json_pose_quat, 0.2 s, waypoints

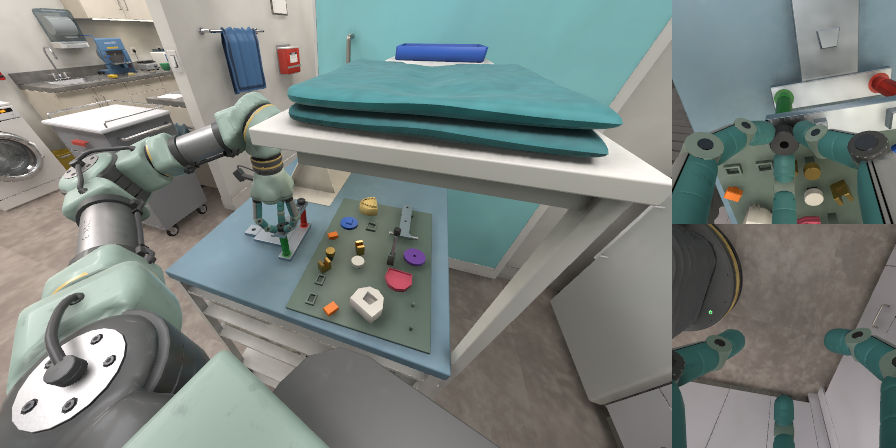R 233 -440 57, 0 0 -100, -3 -100 0, 70, tips 0 -43 147, 38 22 147, -37 21 147. L 365 397 118, 0 0 -100, 79 62 0, 18, tips 0 17 146, 14 -9 146, -15 -8 146. Base. Head 34 40. Camera 93 48 477, 63 43 -65, 56 -83 0
{"right": {"position": [0.233, -0.440, 0.057], "rotation": [0.001, 1.000, -0.017, -0.001], "gripper": 0.070, "thumb": [0.000, -0.043, 0.147], "index": [0.038, 0.022, 0.147], "middle": [-0.037, 0.021, 0.147]}, "left": {"position": [0.365, 0.397, 0.118], "rotation": [0.001, 0.438, 0.899, 0.000], "gripper": 0.018, "thumb": [0.000, 0.017, 0.146], "index": [0.014, -0.009, 0.146], "middle": [-0.015, -0.008, 0.146]}, "base": [0.000, 0.000, 0.000], "head": [0.599, 0.699]}

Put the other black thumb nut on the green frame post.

{"right": {"rotation": [0.003, 1.000, -0.018, -0.001], "index": [0.037, 0.022, 0.146]}, "left": {"position": [0.365, 0.397, 0.116], "rotation": [0.001, 0.440, 0.898, 0.001], "gripper": 0.004, "thumb": [0.000, 0.007, 0.142], "index": [0.003, -0.002, 0.140], "middle": [-0.004, -0.001, 0.140]}, "base": [0.001, 0.000, 0.000], "head": [0.588, 0.701]}
